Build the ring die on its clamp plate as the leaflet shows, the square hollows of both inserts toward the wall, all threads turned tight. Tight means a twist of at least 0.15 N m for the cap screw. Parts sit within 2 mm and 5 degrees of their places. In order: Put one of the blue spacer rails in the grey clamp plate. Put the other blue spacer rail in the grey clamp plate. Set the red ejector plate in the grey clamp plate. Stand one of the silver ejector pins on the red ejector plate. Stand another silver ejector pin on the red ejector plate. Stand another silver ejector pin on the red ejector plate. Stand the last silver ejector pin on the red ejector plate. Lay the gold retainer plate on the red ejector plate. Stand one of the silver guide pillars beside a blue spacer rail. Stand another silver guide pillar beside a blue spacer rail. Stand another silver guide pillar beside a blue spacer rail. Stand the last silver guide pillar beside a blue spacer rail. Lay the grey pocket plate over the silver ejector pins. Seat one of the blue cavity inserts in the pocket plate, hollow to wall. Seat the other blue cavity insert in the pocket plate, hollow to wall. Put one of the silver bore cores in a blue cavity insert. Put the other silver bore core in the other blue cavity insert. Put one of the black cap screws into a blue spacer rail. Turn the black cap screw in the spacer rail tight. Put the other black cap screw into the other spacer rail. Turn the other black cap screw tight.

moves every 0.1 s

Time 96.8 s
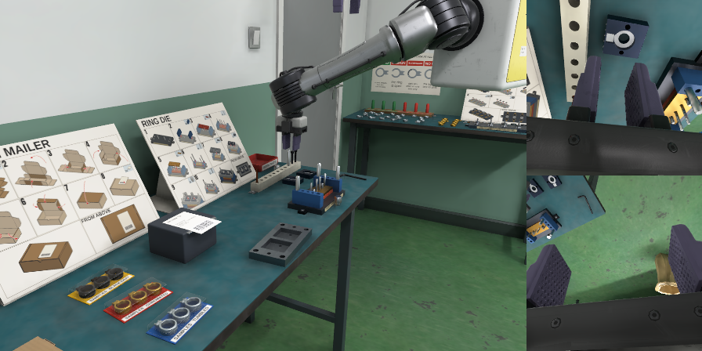C517 R581467677500600500572500569094e660436664 L527583605500600500587500450026e522525525

L499503556
L499506552
L499508541
L499510526
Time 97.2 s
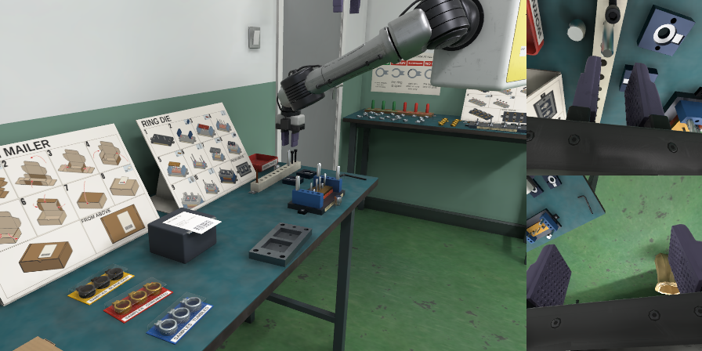C517 R581467677500600500572500569094e660436664 L527585627500600500587500450026e530525546

L498508512
hold
L499501500
L500501500
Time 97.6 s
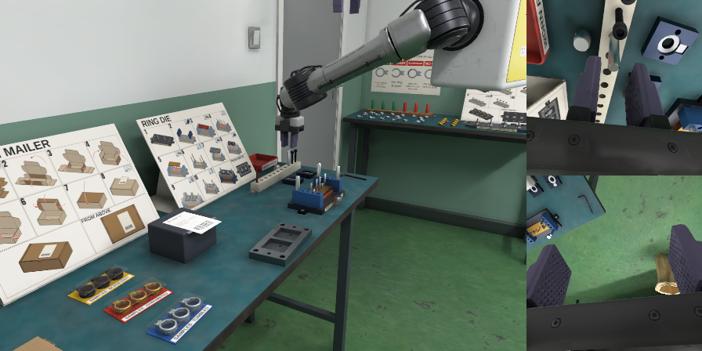C517 R581467677500600500572500569094e660436664 L526587630500600500587500450026e532525550

hold
L500503500
L499506500
L499513500
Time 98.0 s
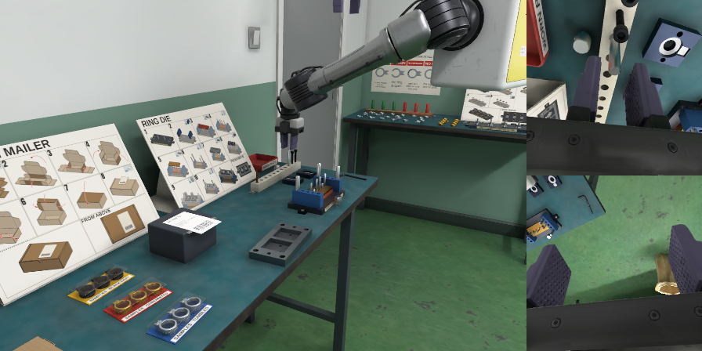C517 R581467677500600500572500569094e660436664 L526589630500600500587500450026e533526550

L500521500
L500523500
L500518500
L500509500
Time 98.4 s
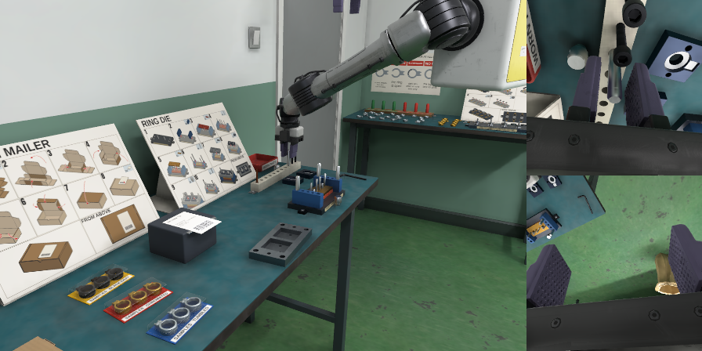C517 R581467677500600500572500569094e660436664 L526597630500600500587500450026e536529551

L500504500
hold
hold
L500500500500500500474
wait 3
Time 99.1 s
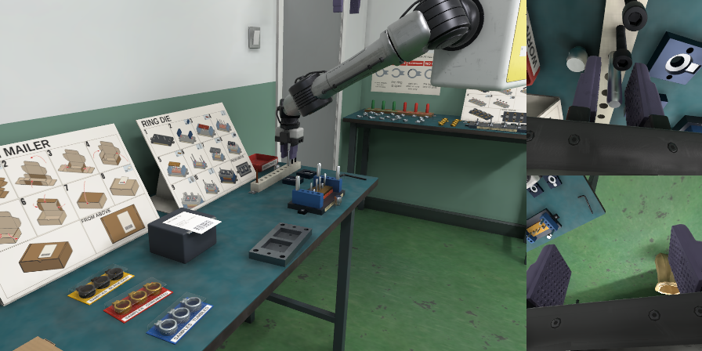C517 R581467677500600500572500569094e660436664 L526597630500600500587500450026e536529552

hold
hold
hold
hold
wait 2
